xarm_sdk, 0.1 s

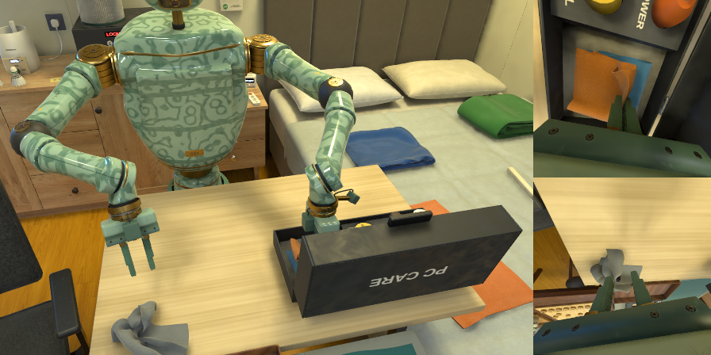R 646 -149 115, 42 11 -90, -25 97 0, 31. L 648 269 71, 13 0 -99, 99 -1 13, 4. Base. Camera 1301 -11 811, -79 17 -59, 21 98 0
right.set_servo_cartesian([646.3, -149.3, 115.1, -180.0, 25.9, -165.7])
right.set_gripper_position(240)
left.set_servo_cartesian([647.9, 268.8, 71.0, 172.5, 0.0, 89.7])
left.set_gripper_position(27)
base.move(0.0, 0.0, 0.0)

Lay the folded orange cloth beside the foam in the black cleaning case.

right.set_servo_cartesian([646.3, -149.4, 115.0, -180.0, 25.9, -165.7])
left.set_servo_cartesian([661.4, 268.9, 57.3, 171.9, -0.1, 89.8])
left.set_gripper_position(47)
